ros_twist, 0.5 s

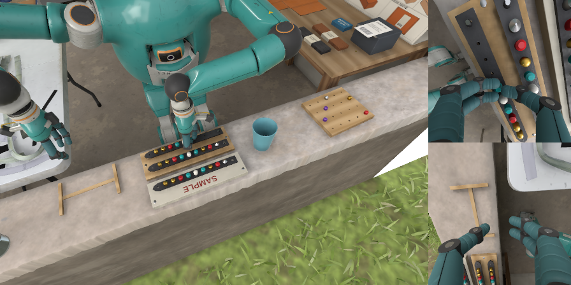R 380 -397 123, -1 1 -100, -100 0 1, 33, tips 0 -25 145, 12 24 146, -12 24 147. L 428 -40 27, 0 0 -100, 91 -42 0, 2, tips 0 11 129, 12 -8 129, -12 -8 130. Base. Camera 901 -101 679, -55 16 -82, 36 93 -5

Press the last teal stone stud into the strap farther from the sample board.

right_twist: {linear: {x: 0.000, y: 0.000, z: 0.000}, angular: {x: 0.00, y: 0.00, z: 0.00}}
right_gripper: {position: 0.033}
right_thumb: {thumb_x: 0.000, thumb_y: 0.000, thumb_z: 0.000}
right_index: {index_x: 0.000, index_y: 0.000, index_z: 0.000}
right_middle: {middle_x: 0.000, middle_y: 0.000, middle_z: 0.000}
left_twist: {linear: {x: 0.000, y: 0.000, z: 0.021}, angular: {x: 0.00, y: 0.00, z: 0.00}}
left_gripper: {position: 0.002}
left_thumb: {thumb_x: 0.000, thumb_y: 0.007, thumb_z: 0.001}
left_index: {index_x: 0.000, index_y: -0.008, index_z: 0.000}
left_middle: {middle_x: 0.000, middle_y: -0.007, middle_z: 0.000}
cmd_vel: {linear: {x: 0.000, y: 0.000}, angular: {z: 0.000}}
